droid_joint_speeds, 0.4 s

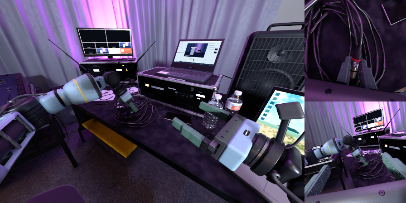R joints 82 9 -36 120 -121 48 -3, 494 96 236, 27 96 7, 96 -28 0, 110. L joints 119 67 -71 83 98 -75 -8, 625 434 61, 35 -31 -88, -42 -90 15, 18. Torso joints 222. Head 34 28. Camera 245 51 397, 73 50 -48, 56 -83 0

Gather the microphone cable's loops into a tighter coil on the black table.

[0.00, 0.00, 0.00, 0.00, 0.00, 0.00, 0.00, 0.00, -0.12, -0.11, 0.16, -0.55, 0.38, -0.25, -1.42, 0.89, 0.000, 0.00, 0.00]
